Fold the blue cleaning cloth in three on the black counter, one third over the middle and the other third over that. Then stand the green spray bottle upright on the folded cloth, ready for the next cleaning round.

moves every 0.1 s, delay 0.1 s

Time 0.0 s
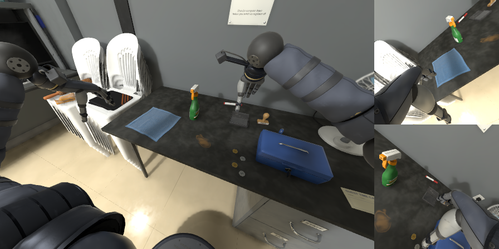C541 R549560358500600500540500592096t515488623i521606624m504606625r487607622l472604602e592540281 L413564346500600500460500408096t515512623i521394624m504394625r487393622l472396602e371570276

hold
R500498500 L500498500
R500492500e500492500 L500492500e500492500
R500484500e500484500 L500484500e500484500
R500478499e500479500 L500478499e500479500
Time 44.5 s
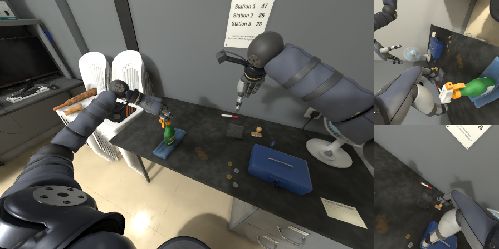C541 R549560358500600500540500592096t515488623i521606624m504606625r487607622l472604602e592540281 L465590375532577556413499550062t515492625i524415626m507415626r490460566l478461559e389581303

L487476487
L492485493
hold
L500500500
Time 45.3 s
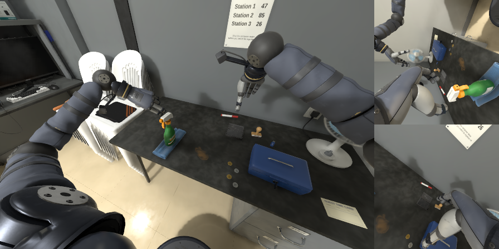C541 R549560358500600500540500592096t515488623i521606624m504606625r487607622l472604602e592540281 L459580369532577556413500550062t515492625i524415626m507415626r490460566l478461559e384575300

hold
hold
hold
hold
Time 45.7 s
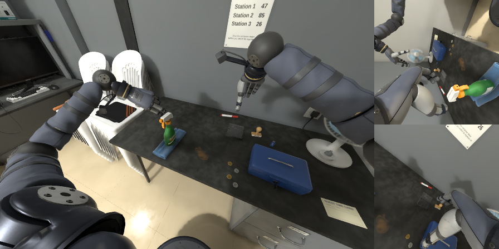C541 R549560358500600500540500592096t515488623i521606624m504606625r487607622l472604602e592540281 L459580369532577556413500550062t515492625i524415626m507415626r490460566l478461559e384575300

hold
hold
hold
hold
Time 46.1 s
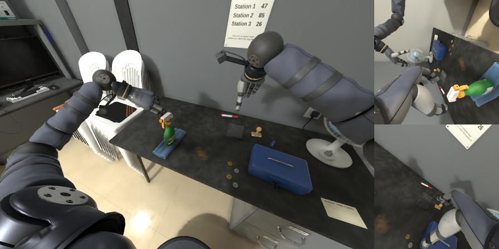C541 R549560358500600500540500592096t515488623i521606624m504606625r487607622l472604602e592540281 L459580369532577556413500550062t515492625i524415626m507415626r490460566l478461559e384575300

done
